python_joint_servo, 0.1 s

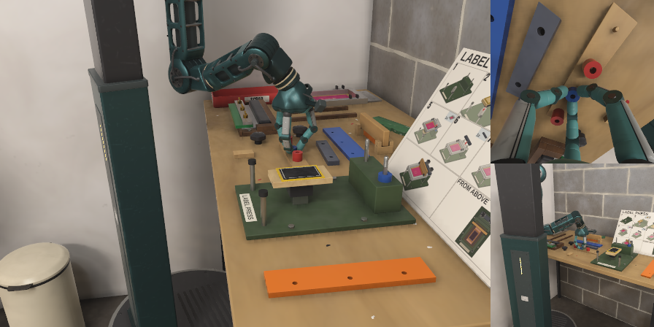R joints 65 -10 124 29 -86 138, 246 -229 24, 0 0 -100, -96 29 0, 17, tips 0 -17 151, 15 9 151, -14 8 152. Torso joints 735. Base. Camera -253 -1122 412, 35 85 -39, 92 -40 -4
arm.servo_j([1.129, -0.166, 2.169, 0.500, -1.501, 2.402])
arm.gripper.move(0.017)
arm.move_thumb(0.000, -0.017, 0.151)
arm.move_index(0.015, 0.009, 0.151)
arm.move_middle(-0.014, 0.008, 0.152)
torso.move(0.735)
base.move(0.000, 0.000, 0.000)

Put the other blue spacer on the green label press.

arm.servo_j([1.129, -0.160, 2.186, 0.499, -1.521, 2.413])
arm.gripper.move(0.002)
arm.move_thumb(0.000, 0.002, 0.142)
arm.move_index(-0.009, -0.005, 0.135)
arm.move_middle(0.011, -0.006, 0.135)
